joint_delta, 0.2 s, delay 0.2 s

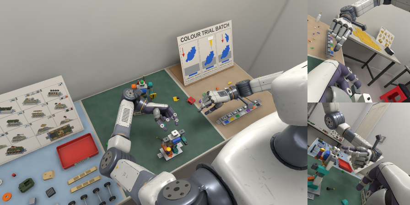R joints 76 70 -123 103 11 40 46, 409 -201 147, 9 59 -80, 25 77 59, 22, tips 15 21 124, 15 73 126, 7 43 74, -10 41 66, -21 39 59. L joints 44 12 -51 60 114 -104 -17, 398 4 189, -96 -3 -29, -4 100 4, 25, tips 14 -19 124, 16 -75 125, 6 -43 74, -10 -40 65, -22 -39 58. Torso joints 804. Base. Camera 40 340 960, 51 -34 -79, -50 -87 5

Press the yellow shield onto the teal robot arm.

R555493477550516293604500t500500500i500500500m500500500r500500500l500500499 L514593493608493567425500t500500500i499500500m500500500r500500501l501500502 B500500500
